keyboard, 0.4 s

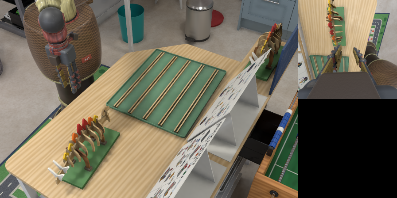R -327 856 947, 1 100 0, -90 1 43, 41. Base. Camera 1171, -2 71 71, 100 3 0

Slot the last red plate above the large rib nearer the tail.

> a4 w13 z21
